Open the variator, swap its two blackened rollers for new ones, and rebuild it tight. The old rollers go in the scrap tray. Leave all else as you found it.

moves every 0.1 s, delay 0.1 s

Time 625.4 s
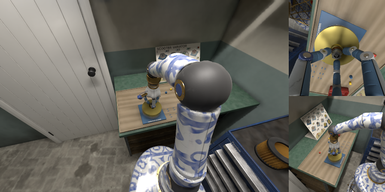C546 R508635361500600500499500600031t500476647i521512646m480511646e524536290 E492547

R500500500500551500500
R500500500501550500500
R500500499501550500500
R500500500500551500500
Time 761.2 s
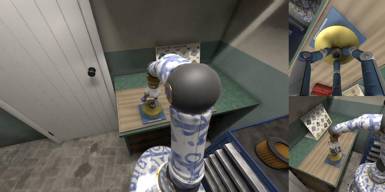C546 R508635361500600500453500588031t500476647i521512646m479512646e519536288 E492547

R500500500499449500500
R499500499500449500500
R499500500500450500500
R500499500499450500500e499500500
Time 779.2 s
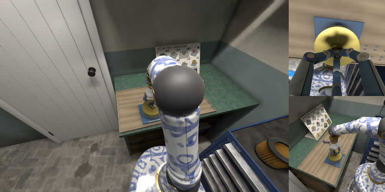C546 R507636361500600500596500473017t500484646i515508646m485508646e512537288 E492547

R501499500501539499500t500499500i500501500m499500500
R500500500501519499500t500499500i501501500m499500500
R500500500500498500500t500498500i501501500m499501500
R500500500499487500500t500498500i502501500m498501500
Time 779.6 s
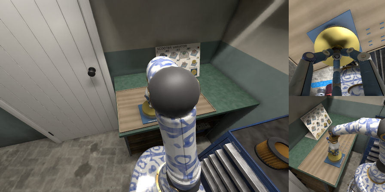C546 R507636361500600500576500436021t500482647i516510646m483509647e510538287 E492547

R501500500500484500500t500495500i504502500m496502500
R500500500500483500500t500495500m496502500
R500499500500483500500m497502500
R500500500500484500500
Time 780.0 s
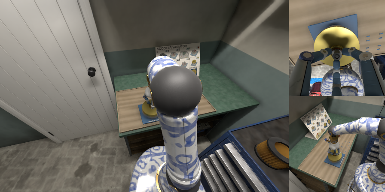C546 R508636361500600500590500456030t500477647i520511646m480511647e511538288 E492547

R500500500500483500500
R500500500500483500500
R500500500500484500500
R500500500500483500500
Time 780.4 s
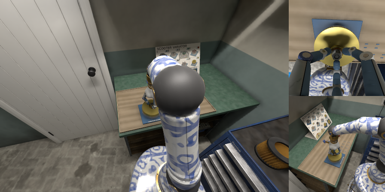C546 R508636361500600500598500480032t500476646i520512646m479512647e512537288 E492547

R500499500500483501500
R500499500499483501500
R500500500499481500500
R500500500500469500500
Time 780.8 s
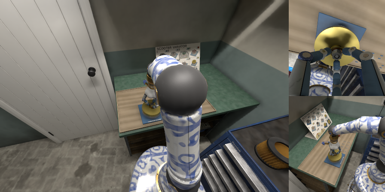C546 R507636361500600500600500506032t500476646i520512646m479512647e513537288 E492547

R500500500500457500500
R501500500500451500500
R500500500500449500500
R500499500500449500500
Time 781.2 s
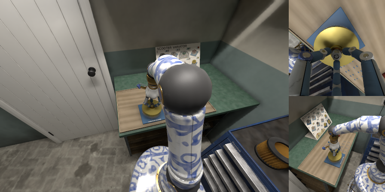C546 R508636361500600500576500566032t500476646i520512646m479512647e515537288 E492547

R500499500499449500500
R500500500499449500500
R500500500499449500500
R500500500500449501500
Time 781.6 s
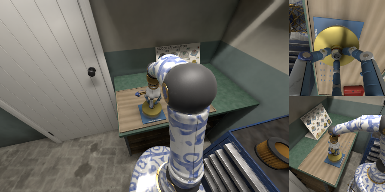C546 R508636361500600500508500600032t500476646i520512646m479512647e517537289 E492547

R500500500500450501500
R500500500500450500500
R500500500500449500500e499500500
R500500500499450500500
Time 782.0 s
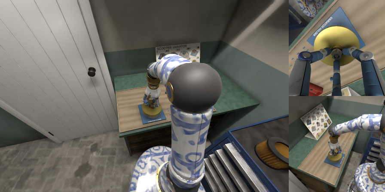C546 R508636361500600500436500577032t500476646i520512646m479512647e519536289 E492547

R500499500499449500500
R500499500500449500500
R500500500500449500500
R500500500500449500500
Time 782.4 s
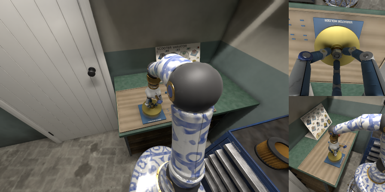C546 R508636361500600500401500511032t500476646i520512646m479512647e520536289 E492547

R500500500500449500500
R500500499500450500500
R500500500500450500500
R500500500500449500500
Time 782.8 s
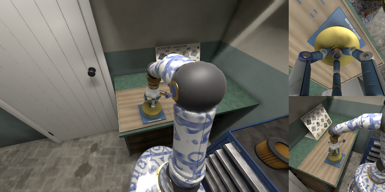C546 R508636361500600500421500438032t500476646i520512646m479512647e521536289 E492547

R500500500500451500500t500503500i498499500m503499500
R500499500500459500500t500505500i496498500m505498500
R500499500500470500500
R500500500500484500500t500505500i496498500m505497499
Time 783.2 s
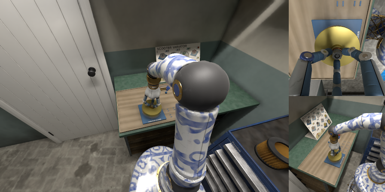C546 R508636361500600500477500403025t500480646i518511646m482511647e523536290 E492547

Rt500505500i496498500m505497499
Rt500505500i501500500m505497500
R501500500500500500500t500502499i497498499m502498499
Rt500506496i491495495m508495495
Rt500509495i487492493m512493493
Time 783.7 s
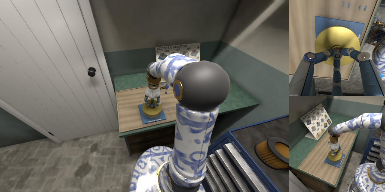C546 R508636361500600500486500401019t500483647i516510647m485509647e523536290 E492547

R500500500i488493494
Ri489494495
R500499500500513500500
R500499500500535500500
R500500500500549500500
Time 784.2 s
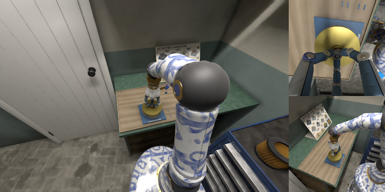C546 R508636361500600500479500402017t500484646i515509646m486508646e523536290 E492547

R500500500500554500500t500509496i487493494m512493493
R500499500500555500500t500511495i486493492m514492492
R500499500500555500500t500512494i484492491m515491491
R500500500500554500500
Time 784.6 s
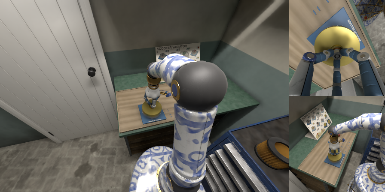C546 R508636361500600500416500446017t500484646i515509646m486508646e522536290 E492547

R500499500500554500500
R500499500500554499500
R499499500500554499500e493500498
R499499500501554500500
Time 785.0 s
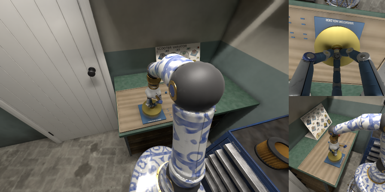C546 R508636361500600500403500526017t500484646i515508646m486508646e520536290 E492547

R499499500501555500500
R500499500500555500500
R500499500500554500500
R499499500501554500500
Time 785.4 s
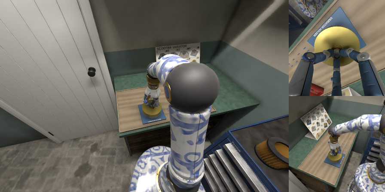C546 R508636361500600500454501589017t500484646i515508646m486508646e518537289 E492547

R499499500501554500500
R500499501501555500500
R500499501500555500500i486492492m516492491
R500499501500555500500e492501499
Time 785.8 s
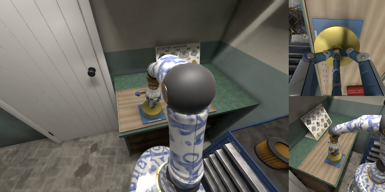C546 R508636361500600500534500594017t500484646i514508646m486507646e517537289 E492547

R500500501501554500500
R499499501501551500500t500506497i493496497m508496496
R500499501500545500500t500499500i500500501m500499500
R500500501500529499500i501500500m499500500
